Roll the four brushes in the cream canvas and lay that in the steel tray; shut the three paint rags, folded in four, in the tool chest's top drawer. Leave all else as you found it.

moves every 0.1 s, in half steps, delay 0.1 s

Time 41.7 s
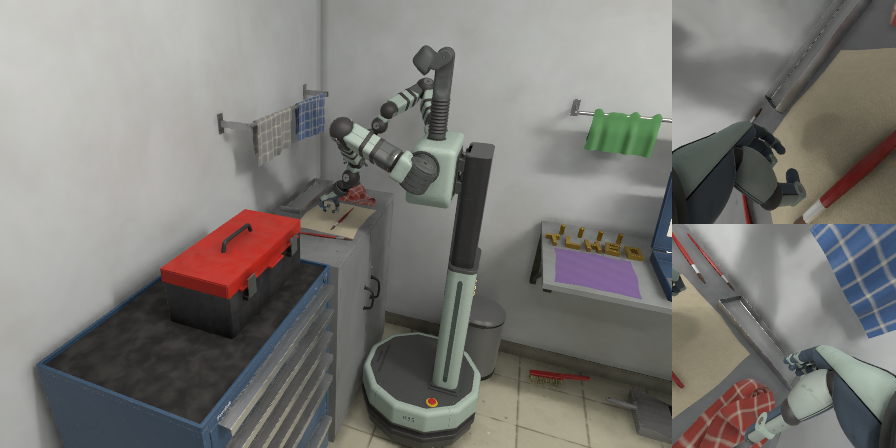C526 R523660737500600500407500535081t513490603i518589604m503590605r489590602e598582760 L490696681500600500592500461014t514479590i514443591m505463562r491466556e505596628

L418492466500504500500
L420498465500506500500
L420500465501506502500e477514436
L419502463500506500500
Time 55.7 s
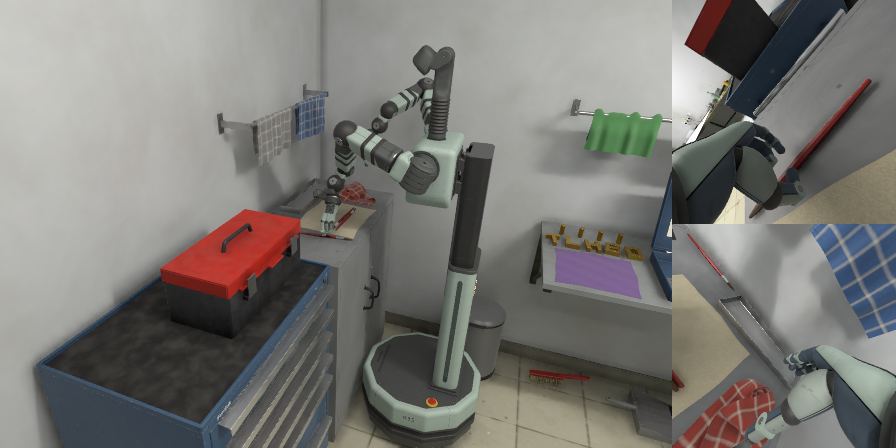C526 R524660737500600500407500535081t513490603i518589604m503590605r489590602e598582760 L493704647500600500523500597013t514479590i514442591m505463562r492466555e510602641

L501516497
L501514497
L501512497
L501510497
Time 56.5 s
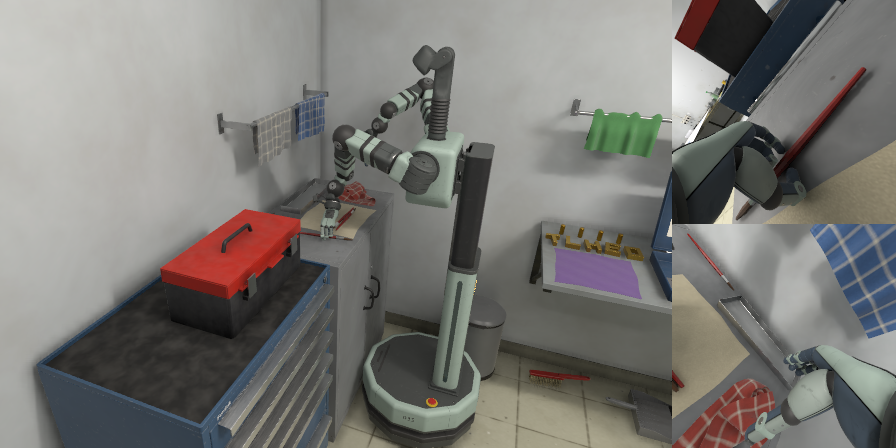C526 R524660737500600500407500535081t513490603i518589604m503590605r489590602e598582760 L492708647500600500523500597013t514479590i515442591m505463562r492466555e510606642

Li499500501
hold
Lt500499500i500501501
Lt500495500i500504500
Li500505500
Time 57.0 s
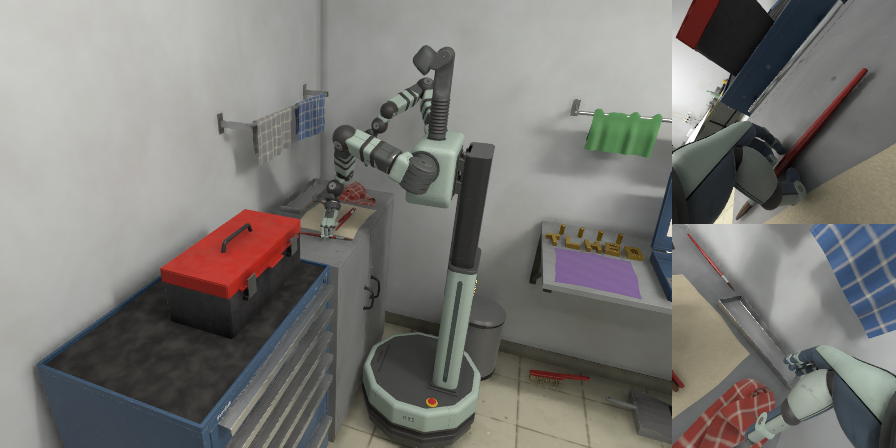C526 R524660737500600500407500535081t513490603i518589604m503590605r489590602e598582760 L492708647500600500522500597012t514478590i514443591m505463562r492466555e510606642

hold
Li500504500
Lt500499500i500504501
Lt500498500i500504501
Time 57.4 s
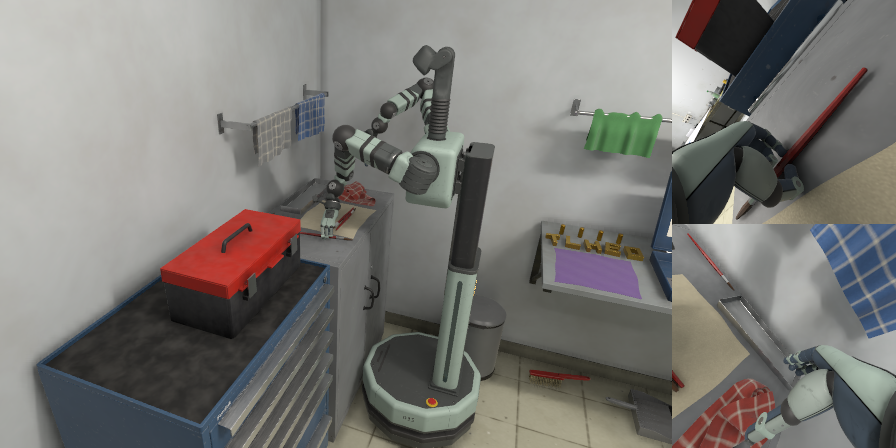C526 R524660737500600500407500535081t513490603i518589604m503590605r489590602e598582760 L492708647500600500522500597005t514474590i515448591m505463562r492466555e510606642

Lt500497500i500504500
Li500503500
Lt500500499i500501499m500500499
Lt501498498i501503498m500500497r500500498
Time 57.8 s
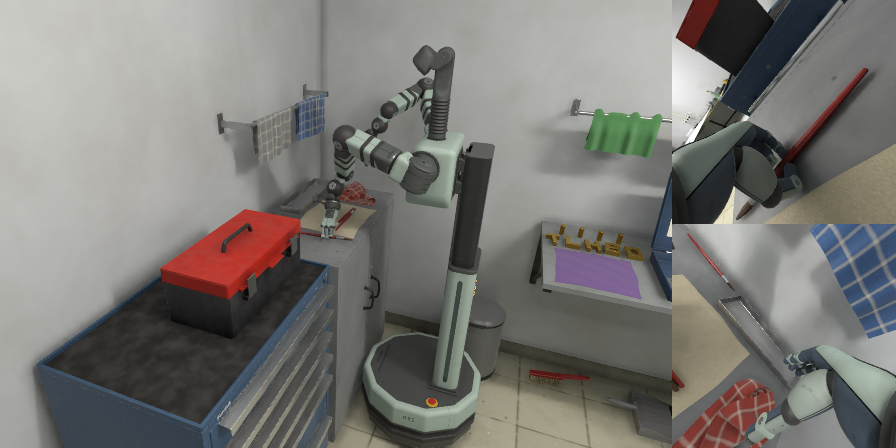C526 R524660737500600500407500535081t513490603i518589604m503590605r489590602e598582760 L492708647500600500522500597003t514473591i515451592m506463562r492466555e510606642

hold
Lt501496499i501504499m500500497r500500497
Lm500500497
Lr500500498
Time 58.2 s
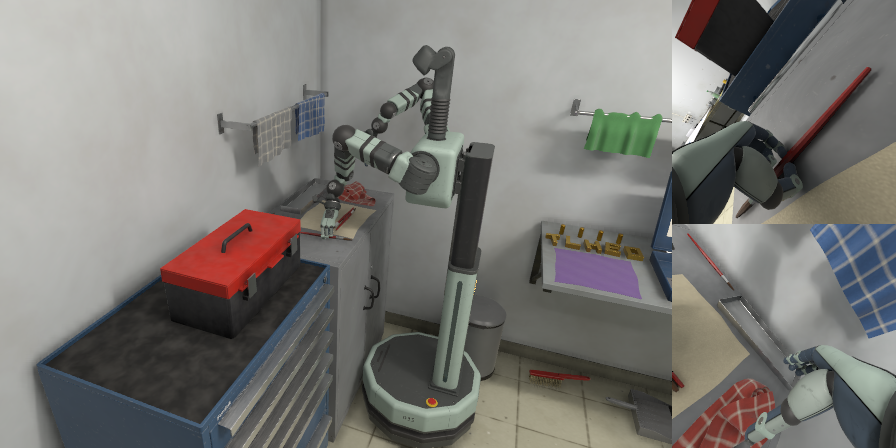C526 R524660737500600500407500536081t513490603i518589604m503590605r489590602e598582760 L492708647500600500522500597002t515473590i516452591m506463559r492466553e510606642

Lm500500497r500500498
Lr500500498
hold
L501496497m500500498r500499498
L501492497
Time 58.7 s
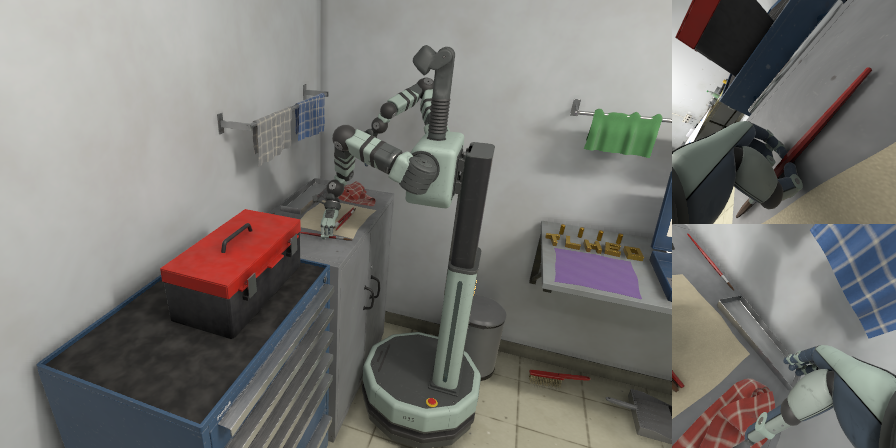C526 R524660737500600500407500535081t513490603i518589604m503590605r489590602e598582760 L492708647500600500523500597002t515473590i516452591m506463556r492466550e510606642

L501486497
L501482497
L501480497
L504480499500502500500
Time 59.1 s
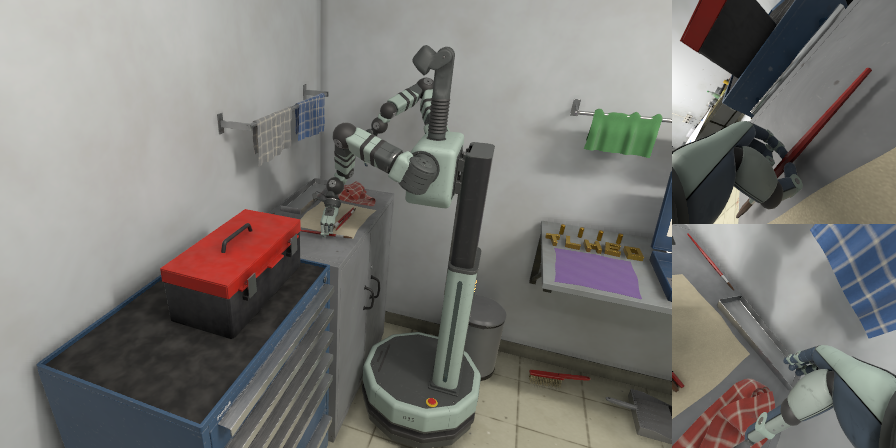C526 R523660737500600500407500535081t513490603i518589604m503590605r489590602e598582760 L492705647500600500522500597002t515473590i516452591m506463554r492465549e510604642

L505476502500504500500
L506470509500508500500
L508468516500516500500
L511468522500522500500
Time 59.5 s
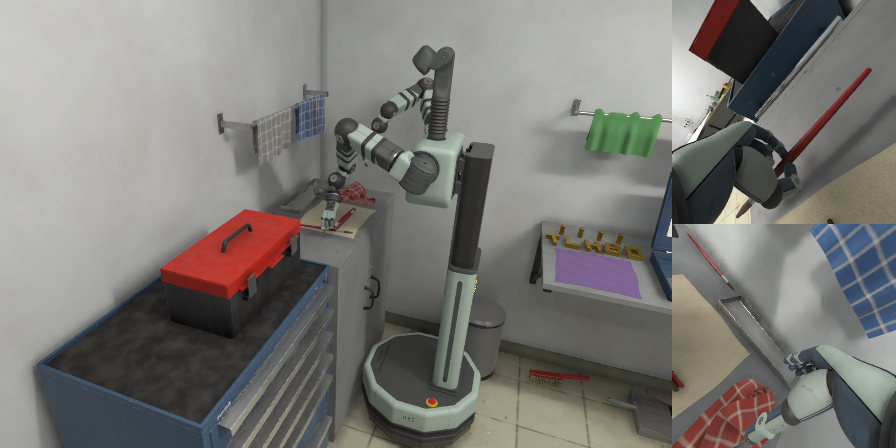C526 R523660737500600500407500535081t513490603i518589604m503590605r489590602e598582760 L493700649500600500527500596002t515473590i516452591m506463554r492465549e511600641

L513474523500528500500
L515482522500532500500
L515492522502534499500
L514498520502534499500
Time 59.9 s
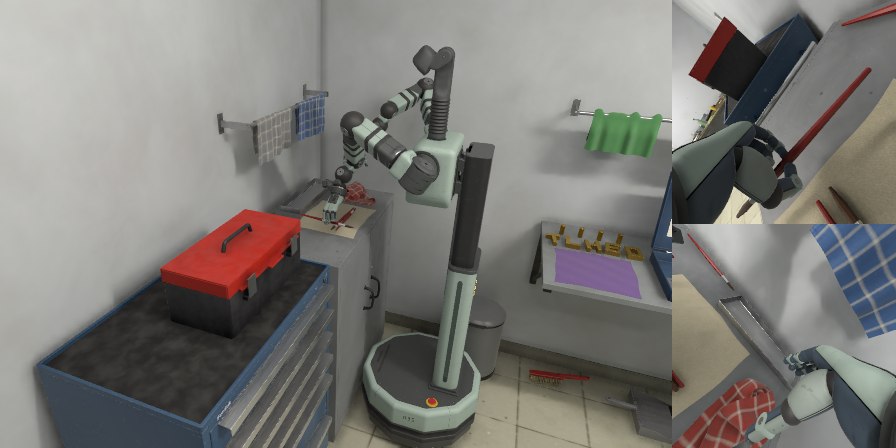C526 R524660737500600500407500536081t513490603i518589604m503590605r489590602e598582760 L496695654500600499547501588002t515473590i516452591m506463554r492465549e516595644

L514500520500536500500
L515500522501536502500
L517500521501536502500
L516500519500536500500e503502503
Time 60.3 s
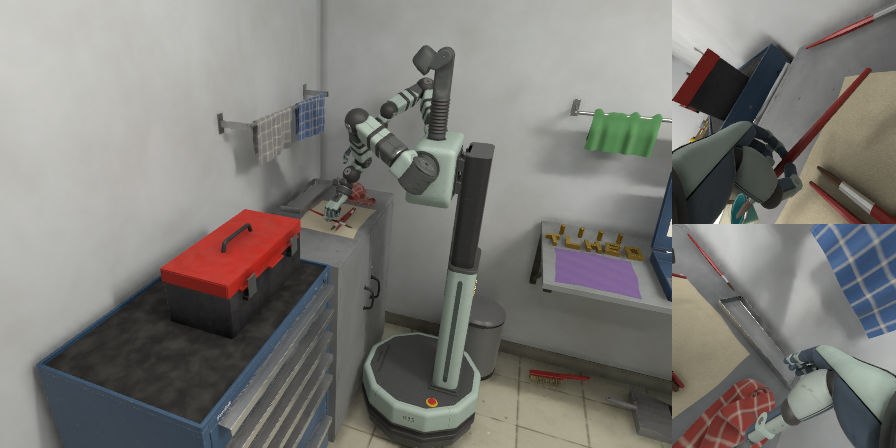C526 R523660737500600500407500535081t513490603i518589604m503590605r489590602e598582760 L499695660500600500569500572002t515473590i516452591m506463554r492465549e520592647

L514500520502536499500e492506497
L514500518502534499500e497502499
L514500520500534500500e509498507
L515500522500536500500e512496508
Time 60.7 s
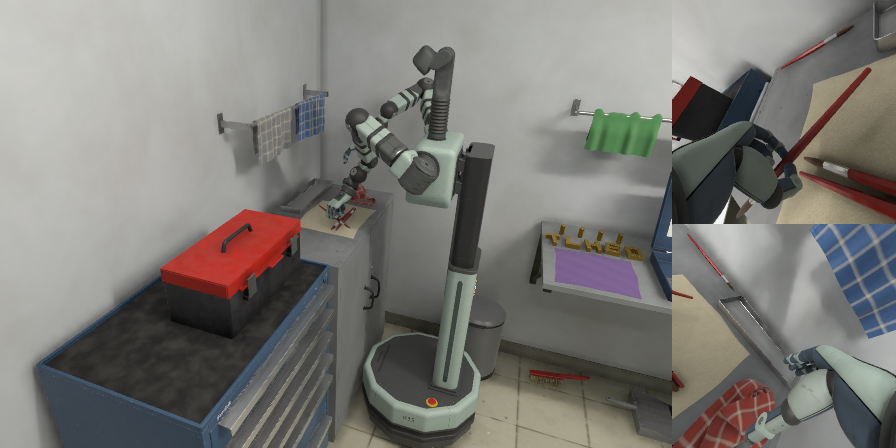C526 R523660737500600500407500535081t513490603i518589604m503590605r489590602e598582760 L502696664500600500585500552002t515473590i516452591m506463554r492465549e521592647

L517498521500536500500e509496505
L516498519500536500500e497502499
L514500520500536500500e489508494
L514500520502536499500e491504495
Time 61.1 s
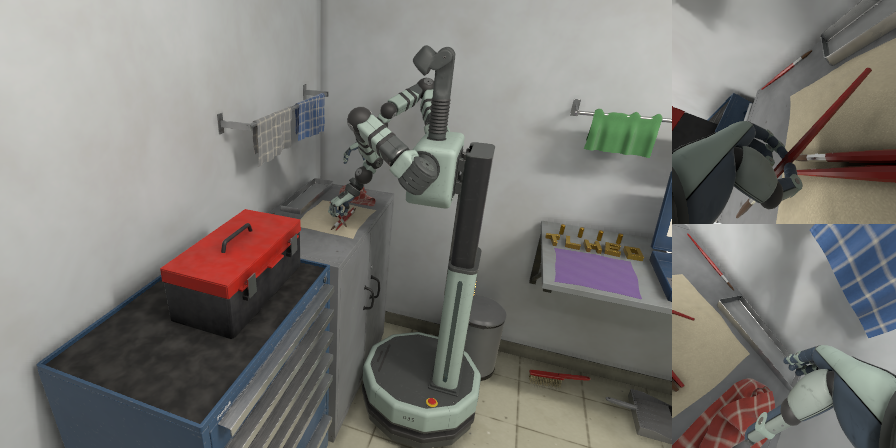C526 R524660737500600500407500535081t513490603i518589604m503590605r489590602e598582760 L505696670500600499597500523002t515473590i516452591m506463554r492465549e521592648

L514500518502534499500e497500497
L514500520502534499500e491504495
L517500521500536500500e483512490
L516500519500536500500e486510491
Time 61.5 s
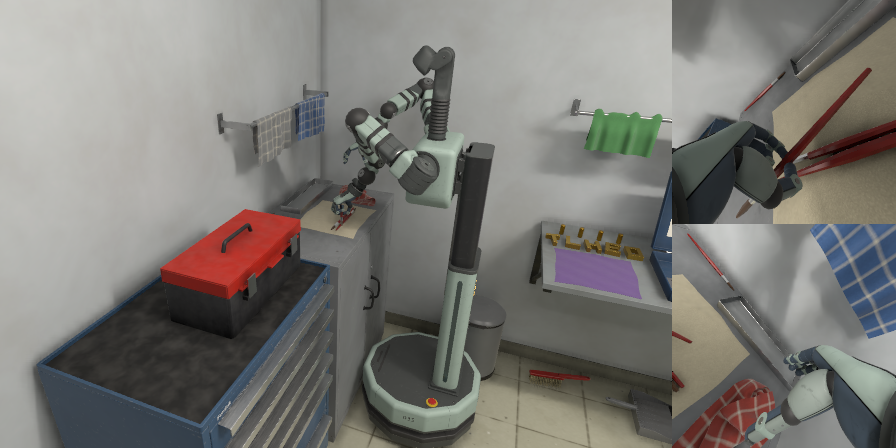C526 R524660737500600500407500535081t513490603i518589604m503590605r489590602e598582760 L508696675500600500600500501002t515473590i516452591m506463554r492465549e521592647

L514502520500534500500e491504495
L514506520502532499500e495506498
L517514521502528499500e486520497
L517520521500524500500e478534498
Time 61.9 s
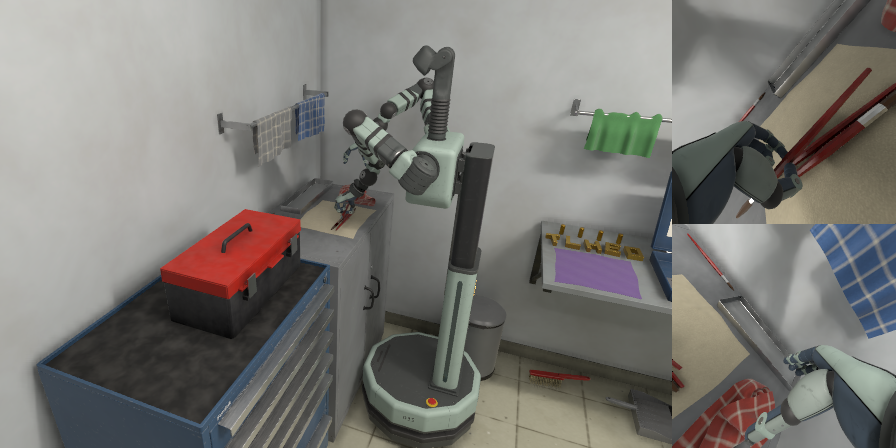C526 R524660737500600500407500535081t513490603i518589604m503590605r489590602e598582760 L511698680500600500596500473002t515473590i516452591m506463554r492465549e518595646

L514524518500520500500e484536504
L511526513502514499500e493530509
L509526507502508499500e495528509
L504520500e491530504
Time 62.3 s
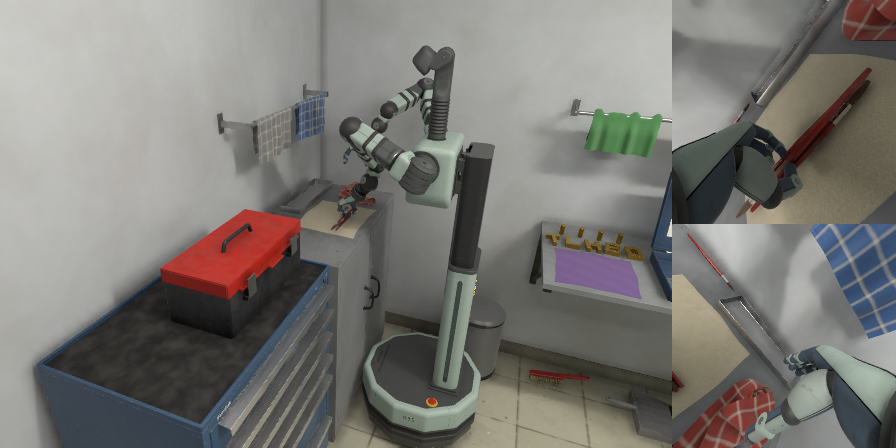C526 R523660737500600500407500535081t513490603i518589604m503590605r489590602e598582760 L513703684500600500593500463002t515473590i516452591m506463554r492465549e515601647

L502514499e486528497
L501508497e488522496
L503506497e492514497
hold
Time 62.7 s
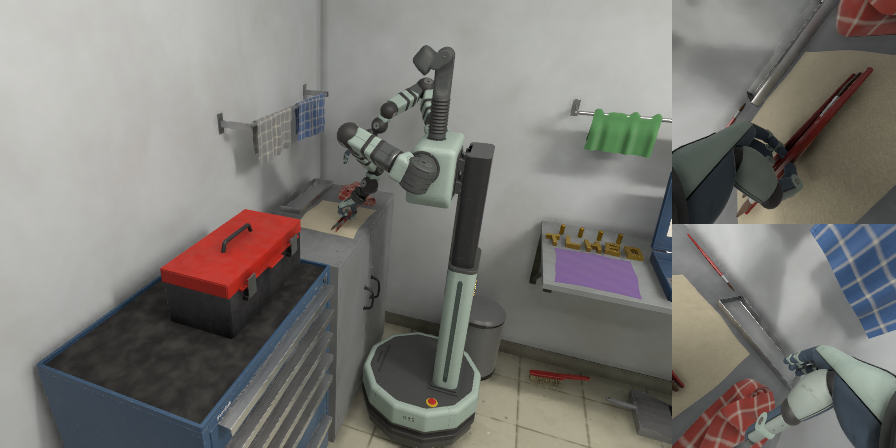C526 R524660737500600500407500535081t513490603i518589604m503590605r489590602e598582760 L513705684500600501593500463002t515473590i516453590m506463554r492465549e513605646

hold
hold
L503504497498500501500i500502500r500499499
Lt500499499i500501500r500499500
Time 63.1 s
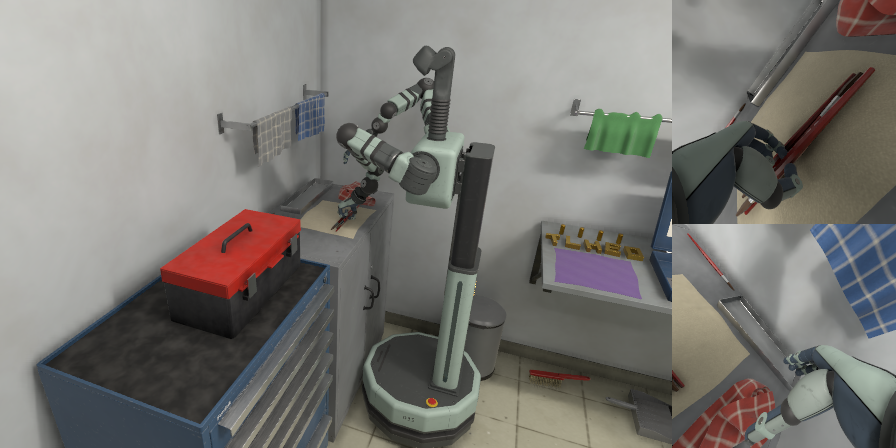C526 R524660737500600500407500535081t513490603i518589604m503590605r489590602e598582760 L513705684500600500593500463002t515473590i516453590m506463554r492465548e513606646

Lt500501500i500499500r500501500
Lr500501501
Lt500501500
Li500498501
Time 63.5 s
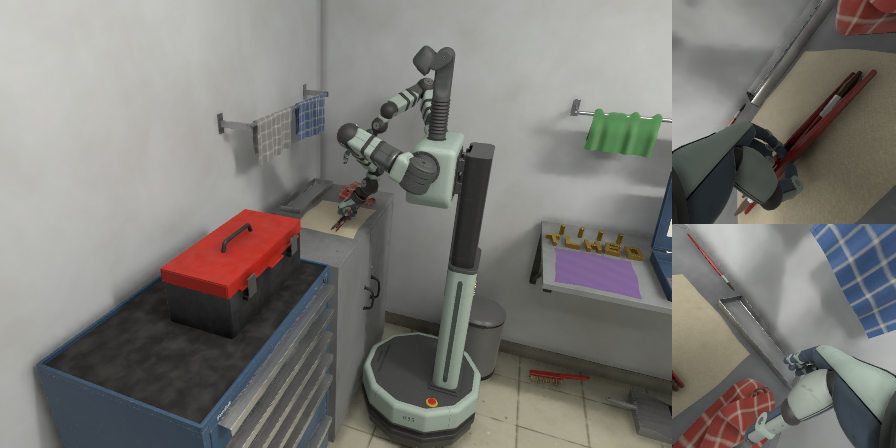C526 R524660737500600500407500536081t513490603i518589604m503590605r489590602e598582760 L513705684499600500593500463004t515474591i516452589m506463554r492466549e513606647

Lt500503500i500496501
Lt500507500i499490502m500500502r500500501
Lt500505500i498489503m500500505r500501504
Lt499502500i497489503m500501506r500501505
